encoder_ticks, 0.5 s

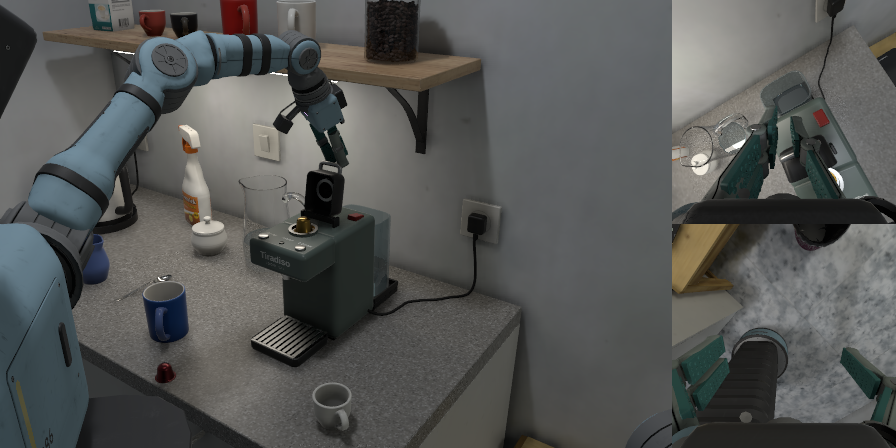R joints 69 0 46 0 -115 0, 553 -212 149, 0 0 -100, 0 -100 0, 120. L joints -33 133 51 133 -59 -9, 457 629 336, 34 33 -88, 31 -92 -22, 15. Torso joints 422. Camera 274 -481 698, 14 90 -41, 99 -16 -1
2837,2049,2568,2049,738,2048,120,1672,3559,2627,3564,1375,1941,15,422

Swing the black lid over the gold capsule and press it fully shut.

2836,2049,2572,2049,736,2048,120,1705,3557,2666,3533,1363,1968,15,422
